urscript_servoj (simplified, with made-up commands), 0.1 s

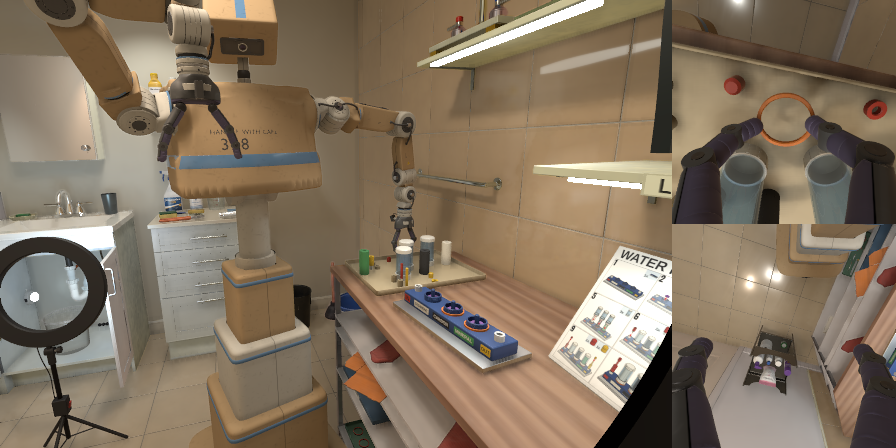R joints 134 28 -95 120 -84 41 93, 293 -187 1272, 0 0 -100, 0 100 0, 126, tips 0 -74 146, 0 74 147. L joints 30 91 -126 86 5 5 0, -4 625 850, 0 0 -100, 0 100 0, 38, tips 0 28 146, 0 -27 146. Torso joints 660. Base. Camera 1074 -341 1286, -84 50 -22, 52 86 -2
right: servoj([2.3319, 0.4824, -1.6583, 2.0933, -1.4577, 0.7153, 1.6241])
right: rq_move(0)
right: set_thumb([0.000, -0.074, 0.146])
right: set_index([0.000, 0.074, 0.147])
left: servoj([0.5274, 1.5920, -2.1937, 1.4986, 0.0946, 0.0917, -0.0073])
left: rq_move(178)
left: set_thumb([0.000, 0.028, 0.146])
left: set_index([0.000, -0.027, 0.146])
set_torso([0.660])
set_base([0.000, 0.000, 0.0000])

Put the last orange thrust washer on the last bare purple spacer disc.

right: servoj([2.3320, 0.4836, -1.6580, 2.0947, -1.4576, 0.7154, 1.6245])
left: servoj([0.5366, 1.6232, -2.1788, 1.5237, 0.0703, 0.0936, -0.0265])
left: rq_move(208)
left: set_thumb([0.000, 0.019, 0.143])
left: set_index([0.000, -0.014, 0.143])
set_base([0.000, 0.000, 0.0001])
